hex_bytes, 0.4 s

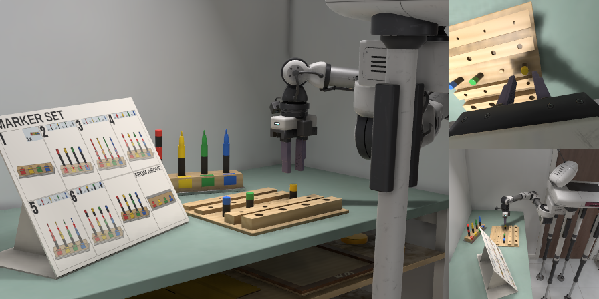R 164 335 1724, 0 100 -1, 76 1 65, 34. Base. Camera 429, 0 17 99, 100 -1 0

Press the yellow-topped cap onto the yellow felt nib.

7E98098B1800800800B08800800800
